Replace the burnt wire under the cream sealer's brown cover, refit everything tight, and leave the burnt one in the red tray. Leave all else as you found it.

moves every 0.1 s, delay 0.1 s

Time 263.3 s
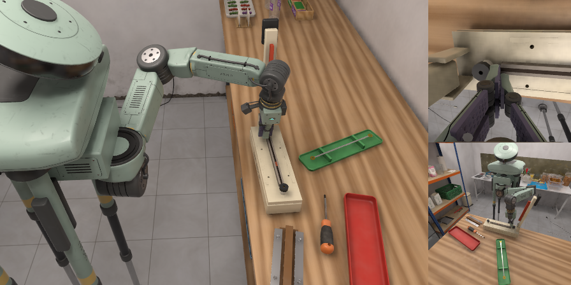C543 R541701474499598517507517402000e456649495

R521501502
R514500499
R502500496e502496498
R482500495e484495502
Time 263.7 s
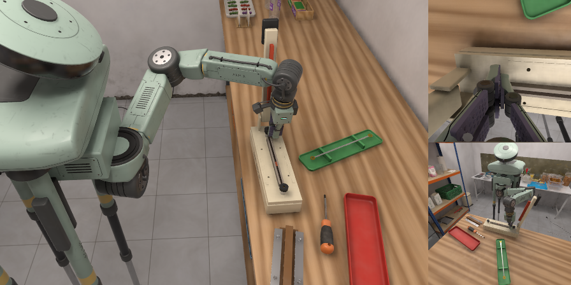C543 R548701475499598517507517402000e464650494

R466500496e470497506
R474500501
R492500505
R509500504
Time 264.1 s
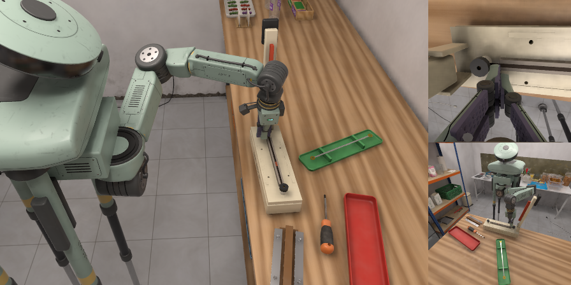C543 R538701474500598518507518402000e455649495

R518500504
R523501503
R521501503
R514501499
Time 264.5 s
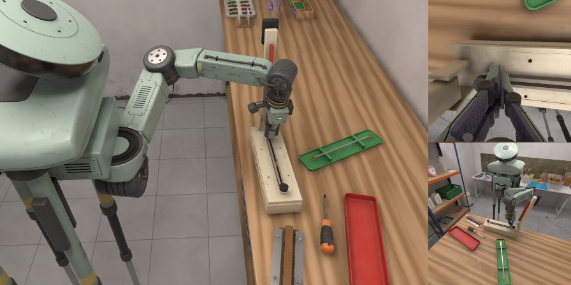C543 R546701475499599517507517402000e460650495

R505500496
hold
hold
hold
